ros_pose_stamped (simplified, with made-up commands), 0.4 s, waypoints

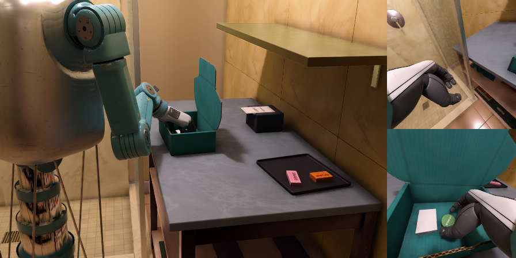R 458 -223 24, 48 12 -87, 23 -97 0, 30, tips 15 15 124, 15 78 126, 6 44 73. L 333 89 122, 15 -33 -93, -84 -53 5, 26, tips 15 -26 124, 21 -67 125, 4 -67 125. Base. Camera -660 -927 526, 81 48 -34, 51 -86 1
right_pose: {position: {x: 0.4579, y: -0.2231, z: 0.0241}, orientation: {x: -0.959, y: -0.113, z: -0.256, w: 0.031}}
right_gripper: {position: 0.0304}
right_thumb: {thumb_x: 0.0150, thumb_y: 0.0154, thumb_z: 0.1244}
right_index: {index_x: 0.0149, index_y: 0.0779, index_z: 0.1259}
right_middle: {middle_x: 0.0063, middle_y: 0.0436, middle_z: 0.0732}
left_pose: {position: {x: 0.3329, y: 0.0892, z: 0.1219}, orientation: {x: 0.863, y: -0.470, z: 0.148, w: 0.111}}
left_gripper: {position: 0.0259}
left_thumb: {thumb_x: 0.0152, thumb_y: -0.0264, thumb_z: 0.1240}
left_index: {index_x: 0.0210, index_y: -0.0671, index_z: 0.1254}
left_middle: {middle_x: 0.0042, middle_y: -0.0675, middle_z: 0.1252}
base: {forward: 0.0000, left: 0.0000, turn_left: 0.000}

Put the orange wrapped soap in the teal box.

right_pose: {position: {x: 0.4389, y: -0.2263, z: 0.0861}, orientation: {x: -0.938, y: -0.107, z: -0.328, w: 0.040}}
right_gripper: {position: 0.0306}
right_thumb: {thumb_x: 0.0151, thumb_y: 0.0148, thumb_z: 0.1244}
right_index: {index_x: 0.0150, index_y: 0.0780, index_z: 0.1259}
right_middle: {middle_x: 0.0063, middle_y: 0.0437, middle_z: 0.0742}
left_pose: {position: {x: 0.3331, y: 0.0893, z: 0.1221}, orientation: {x: 0.863, y: -0.470, z: 0.148, w: 0.111}}
left_gripper: {position: 0.0260}
left_thumb: {thumb_x: 0.0149, thumb_y: -0.0262, thumb_z: 0.1241}
left_index: {index_x: 0.0210, index_y: -0.0673, index_z: 0.1254}
left_middle: {middle_x: 0.0042, middle_y: -0.0679, middle_z: 0.1252}
base: {forward: -0.0001, left: 0.0000, turn_left: 0.000}
